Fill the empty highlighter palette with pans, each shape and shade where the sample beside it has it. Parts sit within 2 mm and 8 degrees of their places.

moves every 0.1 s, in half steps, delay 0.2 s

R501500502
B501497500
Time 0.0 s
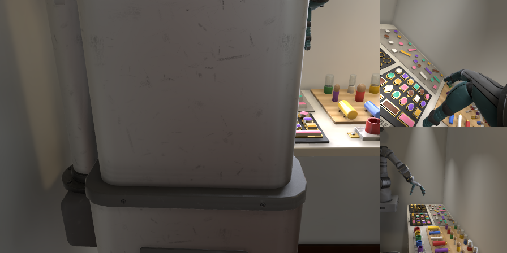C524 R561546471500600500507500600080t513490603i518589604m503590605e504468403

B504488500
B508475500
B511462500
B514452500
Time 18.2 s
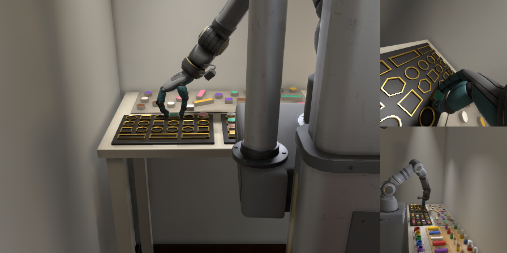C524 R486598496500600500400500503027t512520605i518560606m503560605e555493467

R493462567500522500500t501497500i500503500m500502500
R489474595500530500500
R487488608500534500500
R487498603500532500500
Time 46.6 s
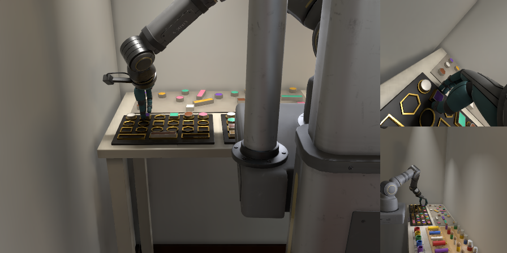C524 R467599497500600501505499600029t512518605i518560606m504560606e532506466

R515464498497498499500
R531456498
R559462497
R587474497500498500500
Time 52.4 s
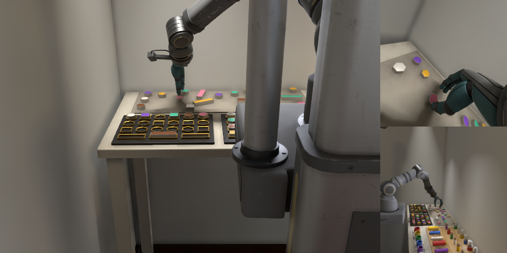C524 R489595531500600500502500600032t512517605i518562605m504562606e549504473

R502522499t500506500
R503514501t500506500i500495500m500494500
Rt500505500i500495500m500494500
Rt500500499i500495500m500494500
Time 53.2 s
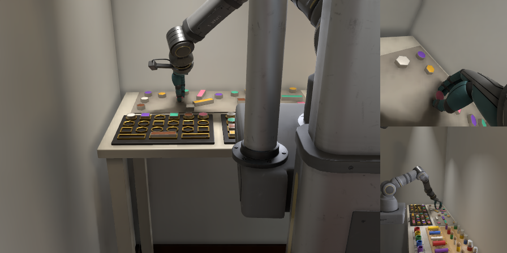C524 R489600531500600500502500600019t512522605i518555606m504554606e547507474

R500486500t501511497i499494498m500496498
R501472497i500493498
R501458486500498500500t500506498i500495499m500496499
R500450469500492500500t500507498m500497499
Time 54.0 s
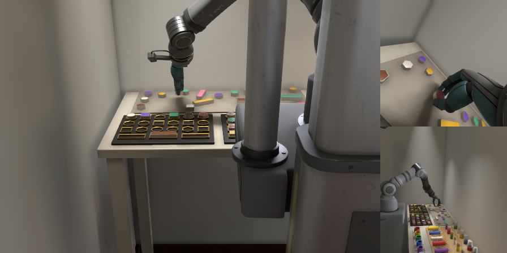C524 R488593525500600500497500600018t513524604i518555605m503554605e550501472

R493496360500462500500t500508498
R495498359500460500500t500510498i500494499
R493500360498460501500t500508498
R494502361497462499500t500509498i500494498m500496499e501468467
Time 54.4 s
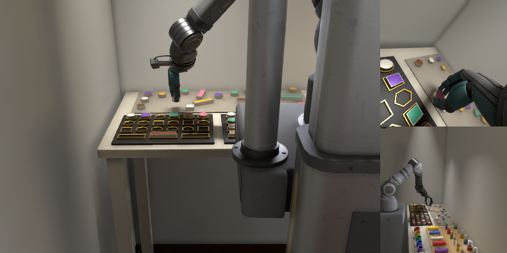C524 R487591504500600501477499597018t513524604i518555605m503554605e552492466

R494504378497466499500t500510497i499493498e497478476
R495506398499472498500t499507498i499496498m501497499e495488484
R497510432500482500500
R499514459500490500500i500496499
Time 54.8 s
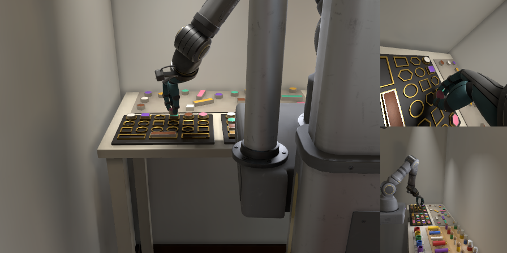C524 R486591483500600500458500591017t513525604i518555605m503554606e552486460

R500516481m500497499
R503516493
hold
R501506502
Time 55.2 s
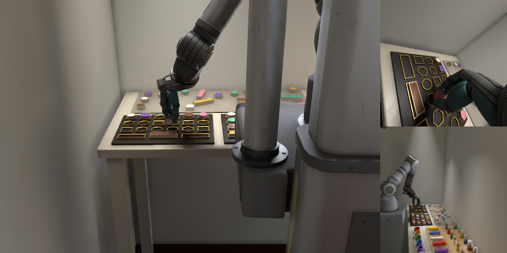C524 R486594476500600500453500588018t512524604i518555605m504555606e551486460

hold
hold
hold
R503506501
R503512501
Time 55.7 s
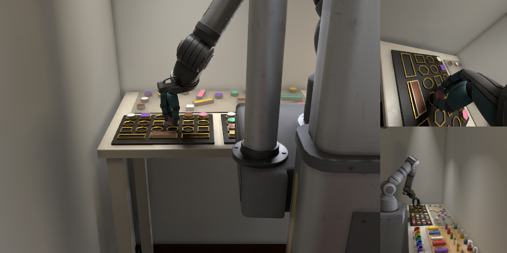C524 R486595476500600500453500588018t512524604i518555605m503555606e550487461

R502518499
R501518502t501506499i499497499m500498499
R501516502t500502500i500499500m500499500
R501510502t500499500i500501500m500501500
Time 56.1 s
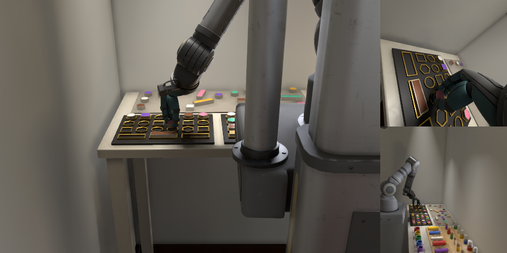C524 R486597476500600500453500588018t512524604i518555605m503555606e549488462

Rt500499500i500501500
Rt500498500i500502500m500502500
Rt500498500i500503500m500503500
Rt500497500i500503500m500503500
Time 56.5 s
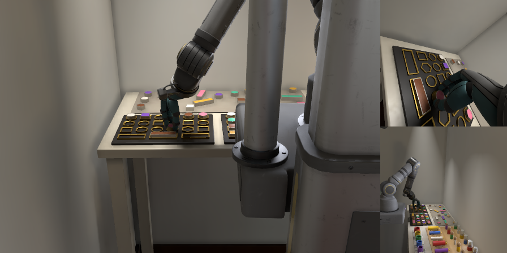C524 R486599476500600500453500588021t512523605i518557605m503556606e548490463

Ri500502500m500503500
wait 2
R503490501t501499500
R504478502
R507464512
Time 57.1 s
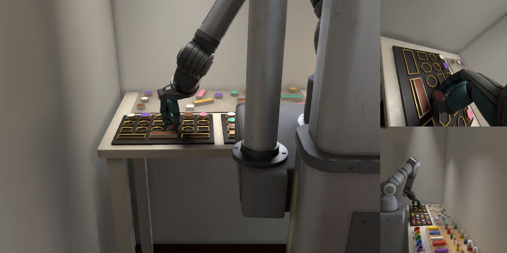C524 R486599476500600500453500588027t512520605i518559605m503560606e548490463

R514456527i500499500m500499500
R526462555
R538472580500502500500
R547484602500504500500
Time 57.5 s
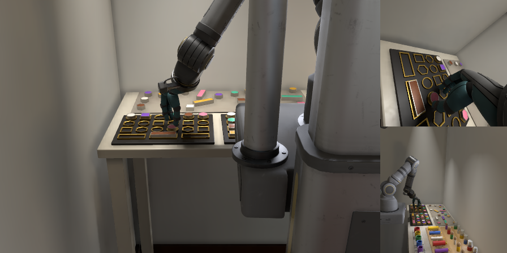C524 R486594478500600500453500588027t513519605i518559605m503560606e551487460

R553492613
R554496617500504500500e539508519
R556498618500504500500
R556500618500506500500
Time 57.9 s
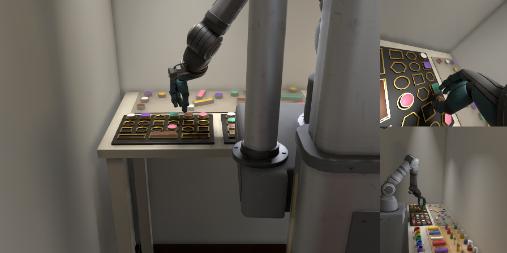C524 R492591491500600500454500589027t513519605i518559605m503559606e556484459

R555500616
R550500607501504502500
R544502593
R533504567501502502500
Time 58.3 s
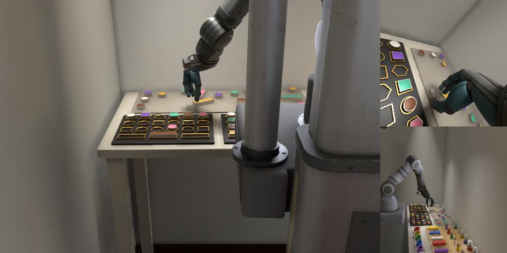C524 R501591510500600500456500590027t513519605i518559605m503559606e561486462

R519508540500502500500
R510508520
hold
hold
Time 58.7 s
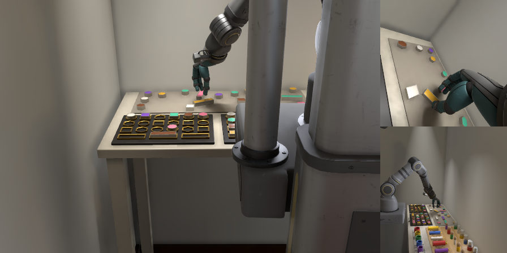C524 R506592522500600500457500590027t513519605i518559605m503559606e563489465

hold
hold
R502512499
R502524499
R502534499
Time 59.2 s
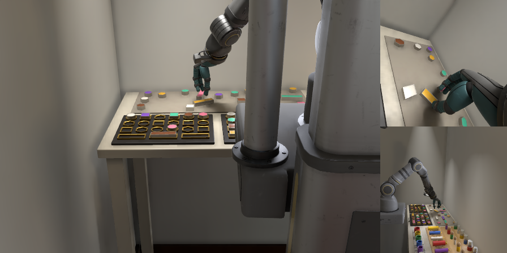C524 R506593523500600500458500591027t513519605i518559605m503559606e563489466

R503536501t500503500i500497500m500496500
R503532501t500506500i500495500m500494500
R502524499i500495500m500494500
Rt500505500i500495500m500494500
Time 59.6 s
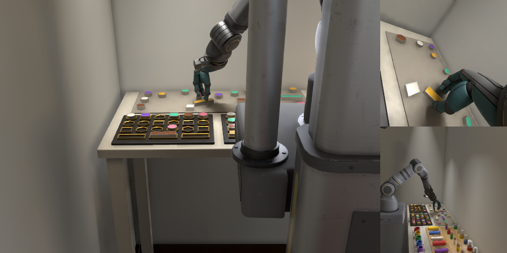C524 R507597523500600500458500591026t513520605i518558605m503558606e563492469

Rt500505500i500495500m500494500
Rt500505500i500495500m500498499
Rt500502499i500499499m500498498
Rt500507498i500497499m500497498
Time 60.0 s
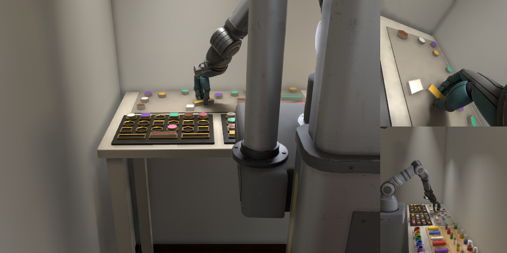C524 R507600523500600500458500591014t513525605i518553606m503552606e563495470

Rt501510496i499494497m500495498
R501498502t501512497i499493498
R501488502t501511497
R499474498e502484487
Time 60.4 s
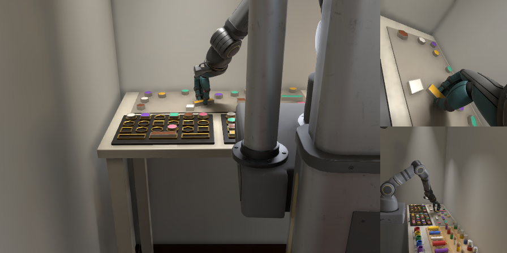C524 R507600523500600500458500591013t513526605i518552605m503552605e563495470

R491458489500502500500i500493498
R479450473500506500500
R457454447500512500500
R436468420500518500500
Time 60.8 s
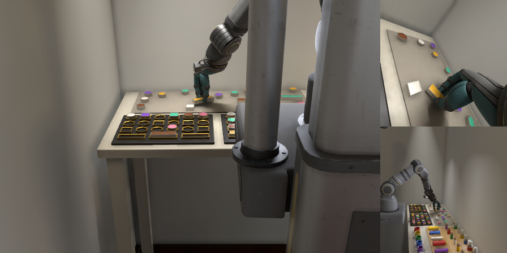C524 R506597522500600500458500591012t513526605i517552605m503551605e563493469

R416482399500524500500
R407492388500526500500
R404496382500528500500
R403500381500528500500
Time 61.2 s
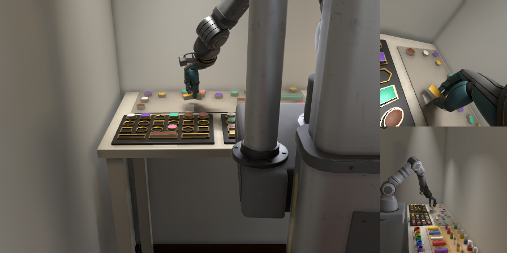C524 R498592512500600500466500594012t513526605i518551605m503551605e558488464

R403500381500528500500e421526493
R403500381500526500500
R404498382500526500500
R407500383500526500500
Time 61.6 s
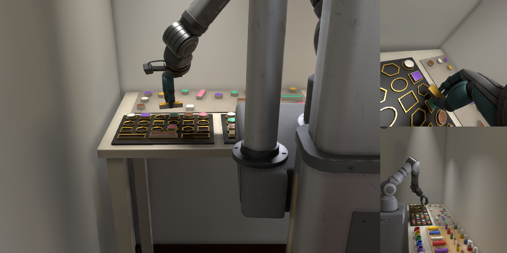C524 R482591494500600500480500598012t513526605i518551605m503551605e546490462

R417502396498524501500
R433506414498520501500
R456510442500514500500
R475514466
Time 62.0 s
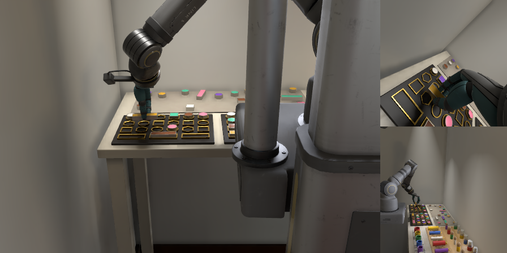C524 R467591475500600500494500600012t513526605i518551605m503551605e533496459

R489516486
R497514495
R500510500
hold
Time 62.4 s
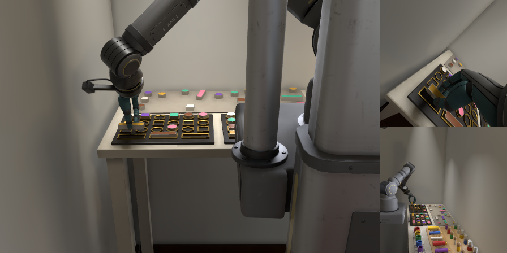C524 R461594468500600500501500600012t513526605i518551605m503551605e526500457

hold
hold
hold
R503490501
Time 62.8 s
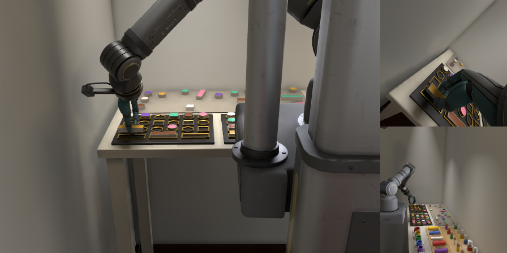C524 R461595468500600500500500600012t513526605i518551605m503551605e525501457

R502480503t500511497
R506466515
R514460531
R525464562
R537476592
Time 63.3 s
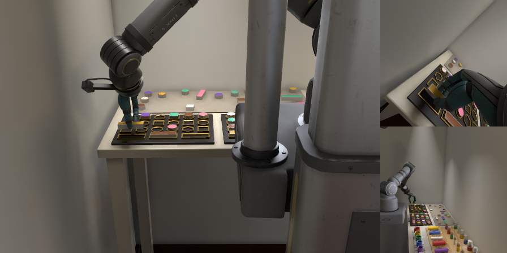C524 R461592469500600500500500600012t513526605i518551605m503551605e526500456

R545486618
R550494631
R553498636
R553502636
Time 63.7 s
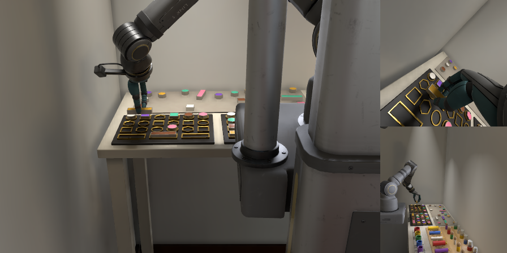C524 R467588483500600500500500600012t513526605i518551605m503551605e533496459

R552506634
R551512628
R544516609
R534518584
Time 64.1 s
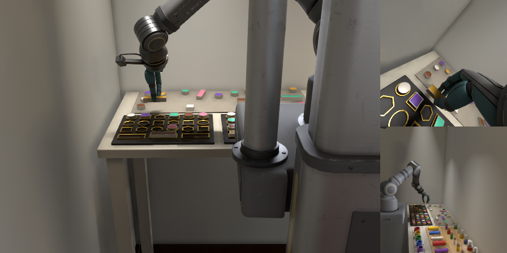C524 R474589504500600500500500600012t513526605i518551605m503551605e540497465

R522516552
R512512528
R506508510
hold
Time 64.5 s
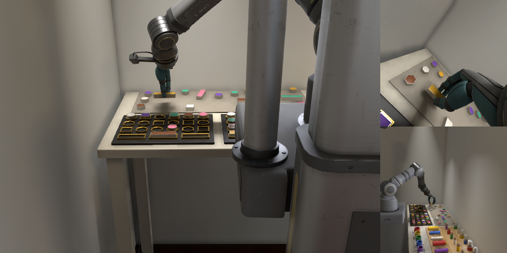C524 R479592517500600500500500600012t513526605i518551605m503551605e543500469

hold
hold
R502506499
R502512499
R503520501
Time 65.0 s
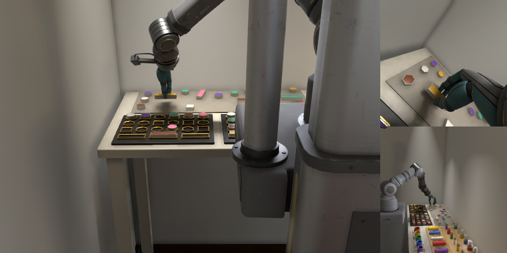C524 R479593518500600500500500600012t513526605i518551605m503551605e543501469

R501522502
R503518501498500501500
R502514499t500509497i500495498m501497499
Rt500503500i500498500m500499500
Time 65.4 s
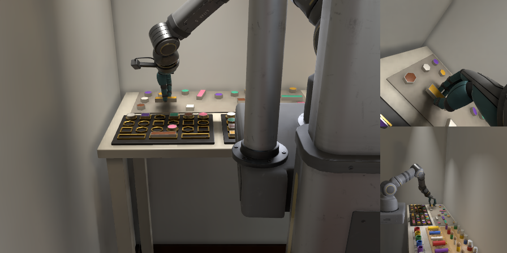C524 R479596518500600500500500600012t513526605i518551605m503551605e542502470

Rt500499500i500501500m500501500
Rt500499500i500501500
Rt500498500i500502500m500502500
Rt500498500i500503500m500503500
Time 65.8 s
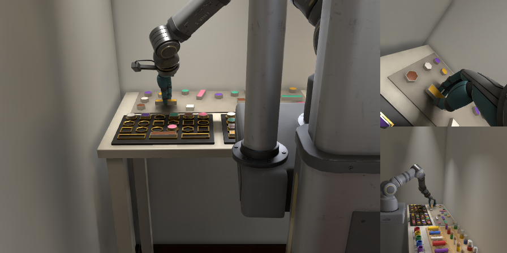C524 R479597517500600499500501600015t512525605i518552606m503552606e542503470

R501498502t500495500i500506500m500506500
hold
hold
hold
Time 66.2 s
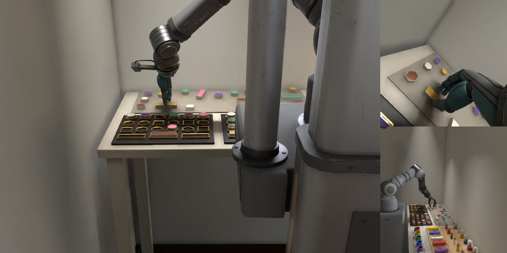C524 R479597518500600499500501600022t512522605i518556605m503556606e542503470

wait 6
R502490499
R502480499500502500500
R499468494500506500500
R496462489500510500500
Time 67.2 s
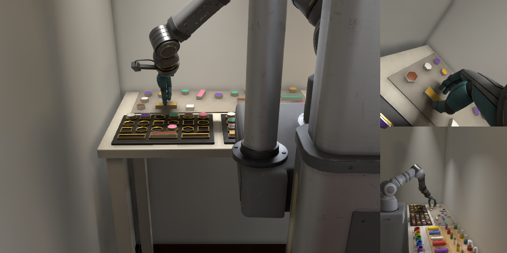C524 R479597518500600499500501600027t512519605i518559605m503559606e542503470

R494468485502512499500
R495478487500512500500
hold
R500494496500504500500
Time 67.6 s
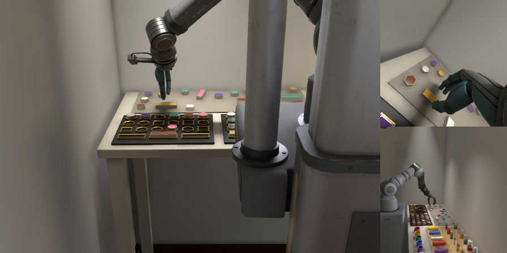C524 R479592516500600500505500600027t512519605i518559605m503559606e542501469

R501496497
hold
hold
hold
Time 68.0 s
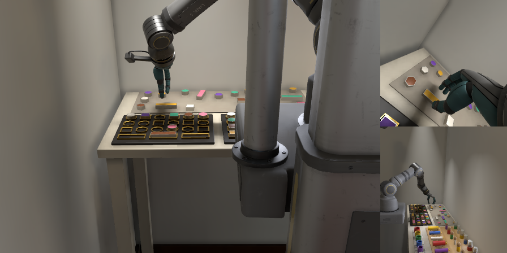C524 R478591515500600500508500600027t512519605i518559605m503559606e541501468

R507502508500492500500
R513508513500486500500
R514520512
R510532508
R504540502500496500500
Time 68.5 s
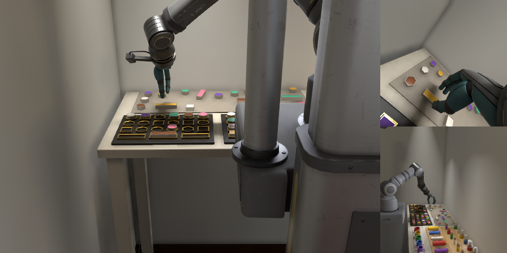C524 R479591516500600500505500600027t512519605i518559605m503559606e542500469

R503542501t500505500i500497500m501496500
R503536501t500507500i500495500m501494500
R503526501t500507500i500495500m500494500
Rt500506500i500494500m500494500
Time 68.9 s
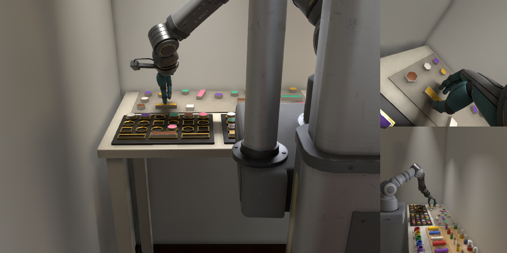C524 R479597517500600500501500600026t512520605i518559605m503558606e542503470

Rt500506500i500494500m500494500
Rt500501500i500494500m500499500
Rt501505498i500498499m500498498
Rt501510497i499496498m500497498
